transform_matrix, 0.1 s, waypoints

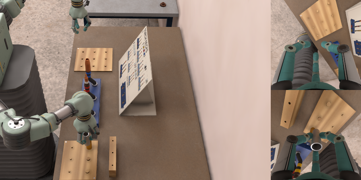R 484 -312 125, 1 0 -100, -100 0 -1, 21, tips 0 -17 146, 17 10 146, -17 9 146. L 413 327 246, 0 0 -100, 100 0 0, 35, tips 0 26 146, 22 -13 146, -22 -13 146. Base. Camera 627 -1221 1375, 5 69 -72, 100 -3 3
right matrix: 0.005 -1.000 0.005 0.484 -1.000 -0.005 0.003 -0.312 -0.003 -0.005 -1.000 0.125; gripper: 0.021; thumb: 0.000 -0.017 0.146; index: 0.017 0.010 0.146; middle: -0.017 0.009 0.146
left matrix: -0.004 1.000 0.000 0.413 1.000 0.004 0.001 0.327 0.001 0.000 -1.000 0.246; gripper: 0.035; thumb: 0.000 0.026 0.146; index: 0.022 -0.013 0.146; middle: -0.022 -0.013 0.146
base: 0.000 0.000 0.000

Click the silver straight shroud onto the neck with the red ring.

right matrix: 0.005 -1.000 -0.004 0.480 -1.000 -0.005 0.001 -0.254 -0.001 0.004 -1.000 0.193; gripper: 0.007; thumb: 0.000 -0.005 0.140; index: -0.001 0.000 0.136; middle: 0.001 0.000 0.136
left matrix: -0.004 1.000 -0.005 0.413 1.000 0.004 -0.007 0.328 -0.007 -0.005 -1.000 0.245; thumb: 0.000 0.025 0.146; index: 0.022 -0.012 0.146; middle: -0.023 -0.012 0.146
base: 0.000 0.001 0.000
